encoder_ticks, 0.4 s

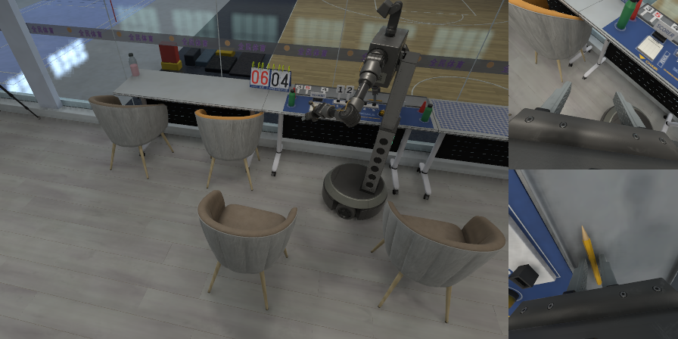R joints -30 54 -15 84 -49 -33 56, 89 -550 768, -20 -6 -98, 27 -96 0, 22. L joints -2 61 -33 114 -24 -18 50, 420 312 962, 53 -47 -71, -66 -75 0, 78. Torso joints 945. Base. Camera -188 2274 2269, 35 -65 -67, -88 -47 0
1705,2666,1879,3004,1493,1672,2682,22,2027,2742,1669,3349,1774,1842,2615,78,945,0,0,2048

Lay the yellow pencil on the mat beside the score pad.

1704,2667,1880,3006,1491,1671,2684,0,2027,2742,1669,3349,1774,1842,2615,78,945,0,0,2048
